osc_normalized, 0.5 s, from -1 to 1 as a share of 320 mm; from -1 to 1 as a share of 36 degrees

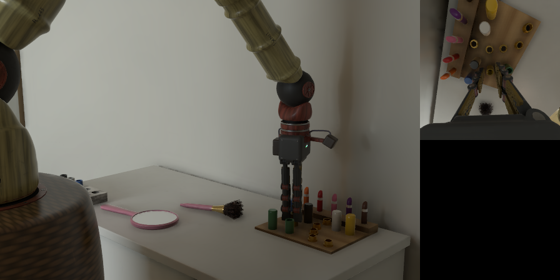R 700 -77 43, 1 -1 -100, -91 -41 0, 27. Base. Camera -308 -874 477, 67 71 -21, 73 -69 -1

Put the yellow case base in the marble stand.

[0.000, 0.000, 0.000, 0.000, 0.000, 0.000, 0.88, 0.000, 0.000, 0.000]
